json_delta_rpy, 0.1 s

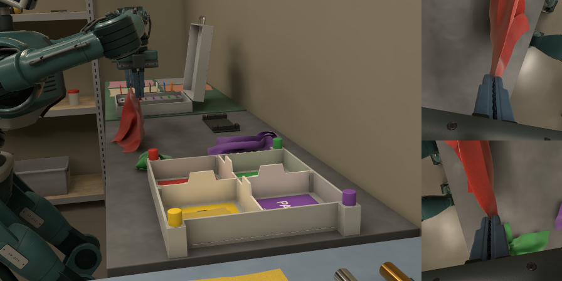R 374 -53 175, 0 1 -100, 100 9 0, 2. L 356 171 173, -1 0 -100, -100 0 1, 2. Base. Camera 310 -1491 401, 18 95 -25, 98 -19 -4

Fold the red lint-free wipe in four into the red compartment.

{"right": {"position": {"x": -6.3, "y": 3.5, "z": 10.5}, "rotation": {"roll": 0.0, "pitch": -0.1, "yaw": -0.8}}, "left": {"position": {"x": -2.6, "y": 3.7, "z": 10.9}, "grip": 0.00}}
